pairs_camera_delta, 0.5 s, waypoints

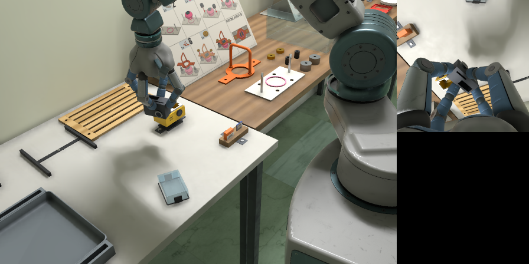R -106 -83 980, 3 75 66, -92 -23 31, 56, tips 0 -37 157, 22 0 156, 0 38 157, -22 0 156. Base. Camera 648, -6 -80 -60

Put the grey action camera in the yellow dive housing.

position x=+12 y=-34 z=+41 rotation rx=+1.5 ry=-34.0 rz=-29.6 grip=-15 thumb thumb_x=+0 thumb_y=+15 thumb_z=-5 index index_x=-16 index_y=+0 index_z=-8 middle middle_x=+0 middle_y=-25 middle_z=-10 ring ring_x=+17 ring_y=+0 ring_z=-9 | base forward=+0 left=+0 turn_left=+0.0
